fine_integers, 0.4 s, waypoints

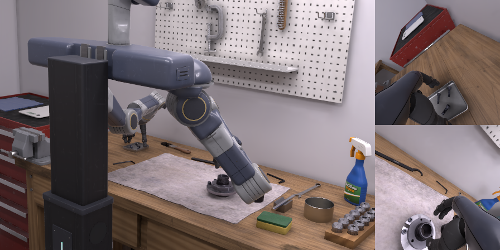R 440 -113 120, 0 0 -100, 98 -19 0, 48, tips 15 15 125, 24 79 126, 6 78 125, -10 40 66, -22 39 59. L 612 460 32, 0 -1 -100, 7 -100 1, 84, tips 15 2 126, 23 -95 127, 6 -99 126, -10 -40 65, -21 -39 59. Base. Camera -932 -956 677, 78 57 -26, 60 -80 4
43950,-11275,11991,24218,19977,-27,4838,1517,1497,12462,2414,7868,12582,636,7803,12546,-957,4027,6587,-2158,3950,5913,61226,46019,3220,31344,1040,-68,8393,1478,192,12563,2326,-9550,12727,600,-9852,12553,-959,-4042,6539,-2150,-3890,5913,0,0,0

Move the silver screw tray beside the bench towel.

43947,-11294,11993,24221,19980,-20,4868,1523,1506,12464,2411,7874,12579,632,7809,12542,-959,4034,6536,-2144,3950,5916,61306,46078,1613,31360,1039,-41,9022,1486,641,12490,2390,-10051,12580,600,-10020,12547,-961,-4049,6618,-2134,-3894,5971,1,-1,1
